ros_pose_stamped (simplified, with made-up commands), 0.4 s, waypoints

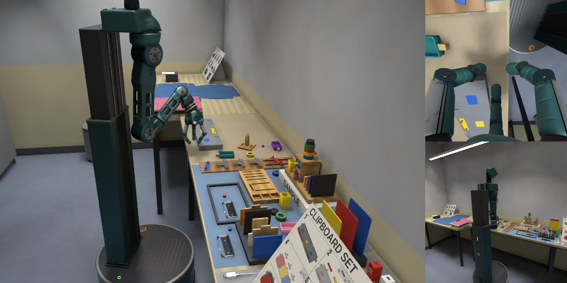R 255 126 885, 0 0 -100, -95 31 0, 37, tips 0 -27 152, 23 14 153, -23 13 152. Base. Camera 528 -1438 1569, -11 91 -40, 99 12 1
pose: {position: {x: 0.2550, y: 0.1257, z: 0.8846}, orientation: {x: -0.587, y: 0.809, z: 0.000, w: 0.001}}
gripper: {position: 0.0371}
thumb: {thumb_x: 0.0000, thumb_y: -0.0269, thumb_z: 0.1519}
index: {index_x: 0.0234, index_y: 0.0135, index_z: 0.1528}
middle: {middle_x: -0.0232, middle_y: 0.0134, middle_z: 0.1522}
base: {forward: 0.0000, left: 0.0000, turn_left: 0.000}

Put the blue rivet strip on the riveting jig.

pose: {position: {x: 0.2558, y: 0.1253, z: 0.8845}, orientation: {x: -0.587, y: 0.810, z: 0.000, w: 0.001}}
gripper: {position: 0.0372}
thumb: {thumb_x: 0.0000, thumb_y: -0.0270, thumb_z: 0.1519}
index: {index_x: 0.0234, index_y: 0.0133, index_z: 0.1520}
middle: {middle_x: -0.0233, middle_y: 0.0133, middle_z: 0.1521}
base: {forward: 0.0001, left: 0.0000, turn_left: -0.160}
